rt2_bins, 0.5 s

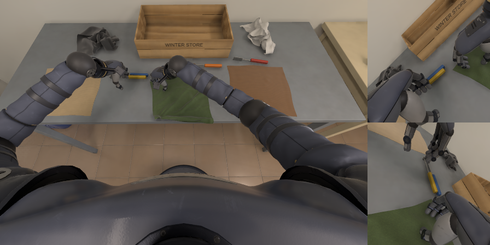R 564 116 14, 2 2 -100, 62 78 3, 31, tips 15 26 123, 21 71 125, 4 73 124, -12 70 121, -27 72 109. L 540 272 84, 1 0 -100, -99 15 0, 47, tips 15 -16 124, 21 -78 125, 4 -78 125, -12 -78 122, -28 -81 110. Base. Head 0 66. Camera 109 0 598, 41 0 -91, 0 -100 0

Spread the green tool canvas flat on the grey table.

0 128 126 128 130 128 128 208 128 132 127 128 125 127 128 124 128 128 125 128 128 124 128 128 128 128 128 128 128 130 128 128 128 128 128 128 128 128 128 128 128 128 128 128 128 128 128 128 128 128
